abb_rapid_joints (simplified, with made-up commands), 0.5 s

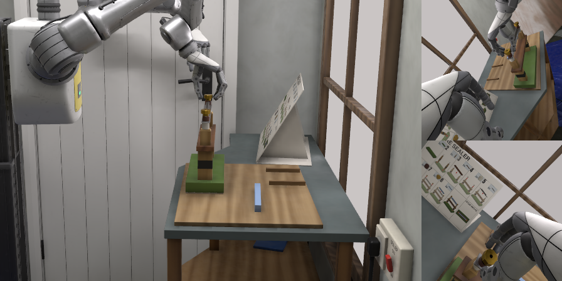R joints 122 21 -100 94 -97 70 -73, 532 131 255, 0 -1 -100, 99 -10 0, 33, tips 15 26 134, 24 75 135, 6 75 135, -11 76 132. L joints 52 100 -41 116 124 -60 -31, 525 401 305, 0 0 -100, -50 87 0, 20, tips 14 -26 134, 16 -76 135, 7 -47 80, -11 -43 71. Torso joints 717. Camera 232 -1849 609, 15 96 -25, 99 -15 1
T_ROB_R: MoveAbsJ [122.1,20.5,-100.2,94.3,-96.8,70.0,-73.0], v10, fine, tool0;
T_ROB_R: g_MoveTo 32.5;
T_ROB_R: Set_thumb [14.6,26.5,134.1];
T_ROB_R: Set_index [24.5,75.2,135.3];
T_ROB_R: Set_middle [6.1,75.3,135.3];
T_ROB_R: Set_ring [-11.0,75.8,131.6];
T_ROB_L: MoveAbsJ [51.9,100.4,-40.8,116.4,123.9,-59.9,-31.2], v10, fine, tool0;
T_ROB_L: g_MoveTo 20.0;
T_ROB_L: Set_thumb [14.5,-25.6,133.7];
T_ROB_L: Set_index [16.4,-76.4,135.1];
T_ROB_L: Set_middle [7.0,-47.3,79.8];
T_ROB_L: Set_ring [-10.6,-43.3,71.3];
Set_torso [717.4];

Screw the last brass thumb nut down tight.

T_ROB_R: MoveAbsJ [114.0,32.9,-97.4,99.9,-99.1,44.1,-119.8], v100, fine, tool0;
T_ROB_R: Set_thumb [14.2,26.3,134.0];
T_ROB_R: Set_index [24.4,75.1,135.4];
T_ROB_R: Set_middle [6.0,75.8,135.3];
T_ROB_L: MoveAbsJ [51.8,100.5,-40.8,116.3,124.1,-59.9,-31.4], v10, fine, tool0;
T_ROB_L: g_MoveTo 20.3;
T_ROB_L: Set_thumb [14.7,-26.2,133.8];
T_ROB_L: Set_index [16.2,-76.0,135.0];
T_ROB_L: Set_middle [6.9,-47.4,80.0];
T_ROB_L: Set_ring [-10.7,-43.3,71.4];
